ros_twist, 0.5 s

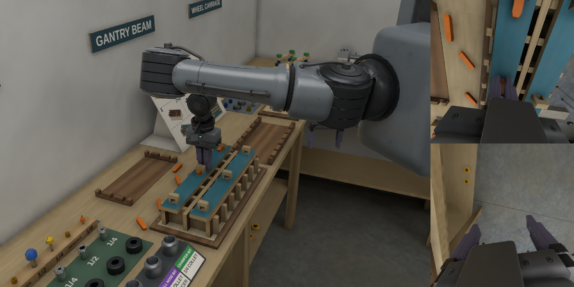R 535 -198 855, 0 0 -100, -43 -90 0, 94. L 466 335 944, 1 -2 -100, -77 -64 0, 11. Base. Camera -484 755 1551, 80 -39 -46, -44 -90 -1

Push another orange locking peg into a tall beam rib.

right_twist: {linear: {x: 0.000, y: 0.000, z: 0.000}, angular: {x: 0.00, y: 0.00, z: 0.00}}
right_gripper: {position: 0.094}
left_twist: {linear: {x: -0.008, y: 0.009, z: 0.000}, angular: {x: 0.00, y: 0.00, z: 0.00}}
left_gripper: {position: 0.000}
cmd_vel: {linear: {x: 0.000, y: 0.000}, angular: {z: 0.000}}
